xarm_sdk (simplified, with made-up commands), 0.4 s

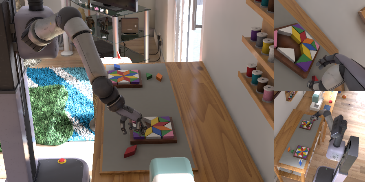R 446 -563 63, 0 0 -100, 99 -17 0, 41, tips 12 13 104, 20 67 106, 5 67 105, -8 34 56. Base. Camera 405 -1820 839, 4 90 -44, 100 -5 -1
arm.set_servo_cartesian([445.5, -562.6, 62.8, 180.0, -0.3, 80.1])
arm.set_gripper_position(436)
arm.move_thumb(12.2, 12.6, 104.3)
arm.move_index(20.0, 66.5, 105.5)
arm.move_middle(5.2, 66.6, 105.2)
arm.move_ring(-8.2, 33.8, 55.6)
base.move(0.0, 0.0, 0.0)

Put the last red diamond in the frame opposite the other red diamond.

arm.set_servo_cartesian([436.8, -612.8, 53.0, 180.1, 0.1, 73.9])
arm.move_thumb(12.3, 12.5, 104.3)
arm.move_index(19.9, 67.1, 105.4)
arm.move_middle(5.2, 66.7, 105.1)
arm.move_ring(-8.2, 33.8, 55.7)
base.move(0.0, -0.2, 0.0)
